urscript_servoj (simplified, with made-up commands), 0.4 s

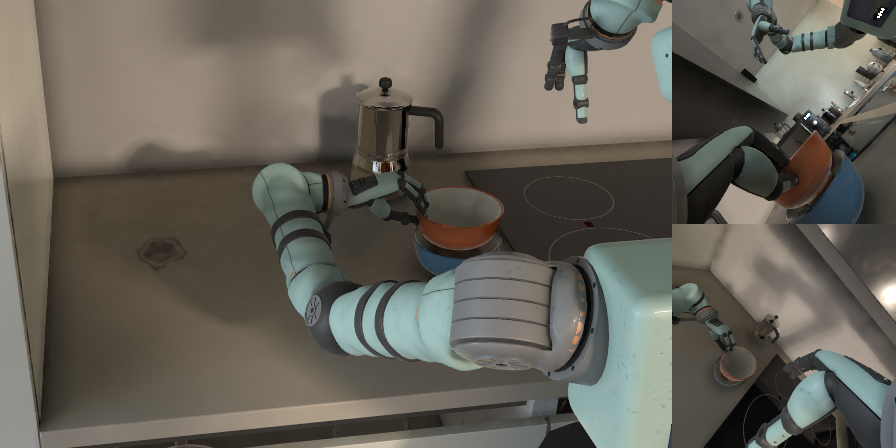R joints 143 39 -90 100 -107 95 -119, 402 53 1262, 0 0 -100, 100 0 0, 81, tips 13 -10 103, 18 89 104, 3 90 105. L joints 51 30 0 51 150 -115 -44, 564 184 1012, 1 -74 -67, 0 67 -74, 0, tips 12 -32 103, 16 -44 104, 4 -45 105. Torso joints 277. Camera -795 590 1820, 84 -18 -50, -19 -98 3
right: servoj([2.5021, 0.6828, -1.5770, 1.7421, -1.8636, 1.6609, -2.0799])
right: rq_move(0)
right: set_thumb([0.013, -0.010, 0.103])
right: set_index([0.018, 0.089, 0.104])
right: set_middle([0.003, 0.090, 0.105])
left: servoj([0.8875, 0.5155, -0.0040, 0.8945, 2.6131, -2.0080, -0.7593])
left: rq_move(255)
left: set_thumb([0.012, -0.032, 0.103])
left: set_index([0.016, -0.044, 0.104])
left: set_middle([0.004, -0.045, 0.105])
set_torso([0.277])

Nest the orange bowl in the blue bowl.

right: servoj([2.4991, 0.6832, -1.5767, 1.7369, -1.8570, 1.6635, -2.0892])
left: servoj([0.8770, 0.5007, 0.0005, 0.8654, 2.6005, -2.0167, -0.8055])
left: set_thumb([0.014, -0.054, 0.093])
left: set_index([0.017, -0.029, 0.096])
left: set_middle([0.005, -0.032, 0.096])
